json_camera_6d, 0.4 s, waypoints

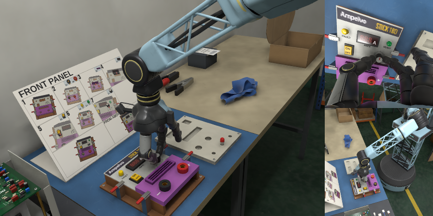R -18 131 894, 9 85 52, 42 -50 76, 15, tips 0 -19 175, 30 95 176, 0 19 178, -30 95 176. Camera 621, -7 -87 -48
{"arm": {"position": [-0.018, 0.131, 0.894], "rotation": [-0.904, -0.149, 0.401, 0.418, -0.504, 0.756], "gripper": 0.015, "thumb": [0.000, -0.019, 0.175], "index": [0.030, 0.095, 0.176], "middle": [0.000, 0.019, 0.178], "ring": [-0.030, 0.095, 0.176]}}

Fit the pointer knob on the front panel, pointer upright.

{"arm": {"position": [-0.021, 0.101, 0.877], "rotation": [-0.903, -0.241, 0.357, 0.431, -0.504, 0.749], "gripper": 0.020, "thumb": [0.000, -0.023, 0.175], "index": [0.030, 0.101, 0.172], "middle": [0.000, 0.023, 0.178], "ring": [-0.030, 0.102, 0.173]}}
